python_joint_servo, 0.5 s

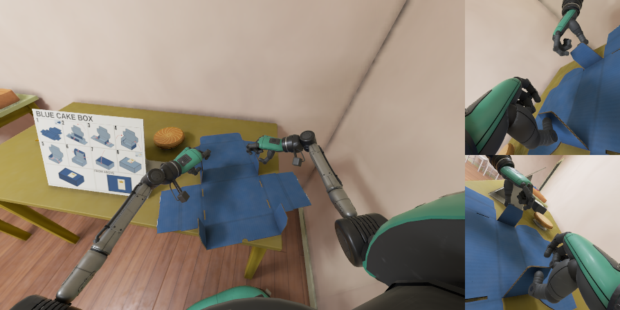R joints 22 24 7 71 80 -71 -75, 552 -279 75, 26 35 -90, 54 72 43, 17, tips 21 26 105, 17 73 108, 6 44 74, -10 40 66, -21 39 60. L joints 31 12 -39 75 73 -27 -65, 577 -63 81, 46 -38 -80, -34 76 -56, 20, tips 21 -23 105, 17 -73 107, 6 -44 75, -10 -40 66, -22 -39 59. Torso joints 312. Base. Head -18 42. Camera 106 -26 591, 67 -23 -71, -31 -95 2
right.servo_j([0.383, 0.425, 0.115, 1.245, 1.399, -1.242, -1.309])
right.gripper.move(0.017)
right.move_thumb(0.021, 0.026, 0.105)
right.move_index(0.017, 0.073, 0.108)
right.move_middle(0.006, 0.044, 0.074)
right.move_ring(-0.010, 0.040, 0.066)
right.move_little(-0.021, 0.039, 0.060)
left.servo_j([0.533, 0.210, -0.675, 1.308, 1.280, -0.473, -1.126])
left.gripper.move(0.020)
left.move_thumb(0.021, -0.023, 0.105)
left.move_index(0.017, -0.073, 0.107)
left.move_middle(0.006, -0.044, 0.075)
left.move_ring(-0.010, -0.040, 0.066)
left.move_little(-0.022, -0.039, 0.059)
torso.move(0.312)
base.move(0.000, 0.000, 0.000)
head.move(-0.313, 0.727)

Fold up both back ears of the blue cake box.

right.servo_j([0.340, 0.349, -0.078, 1.403, 0.846, -1.015, -0.707])
right.gripper.move(0.023)
right.move_thumb(0.017, 0.019, 0.107)
left.servo_j([0.655, -0.024, -0.717, 1.078, 0.519, -0.698, -0.292])
left.gripper.move(0.023)
left.move_thumb(0.018, -0.020, 0.107)
left.move_middle(0.006, -0.043, 0.074)
left.move_little(-0.021, -0.039, 0.060)
torso.move(0.314)
